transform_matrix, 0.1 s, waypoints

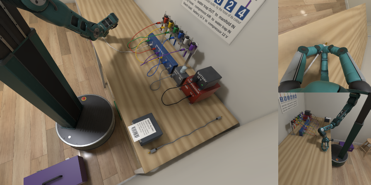R 81 556 779, -47 61 -64, 49 78 39, 0, tips 0 -11 151, 1 1 146, -9 5 151. Base. Camera 441 -419 1432, 3 55 -84, 99 9 9
matrix: -0.734 0.493 -0.467 0.081 0.134 0.779 0.612 0.556 0.666 0.387 -0.638 0.779; gripper: 0.000; thumb: 0.000 -0.011 0.151; index: 0.001 0.001 0.146; middle: -0.009 0.005 0.151
base: 0.000 0.000 0.000

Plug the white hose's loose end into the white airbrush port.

matrix: -0.734 0.493 -0.466 0.081 0.137 0.780 0.610 0.555 0.665 0.384 -0.641 0.777; gripper: 0.043; thumb: 0.000 0.022 0.125; index: -0.028 -0.017 0.114; middle: 0.031 -0.018 0.108
base: 0.000 0.000 -0.001
